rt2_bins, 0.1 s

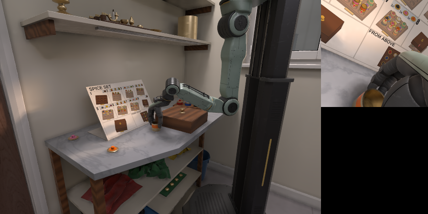R 465 4 41, -1 0 -100, 63 -77 -1, 47, tips 20 21 149, 31 86 150, 8 89 150, -14 49 80. Base. Camera 383 941 402, 6 -96 -27, -100 -6 0

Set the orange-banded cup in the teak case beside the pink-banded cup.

0 128 128 130 128 128 128 188 129 132 127 128 127 127 128 126 127 128 128 127 128 128 128
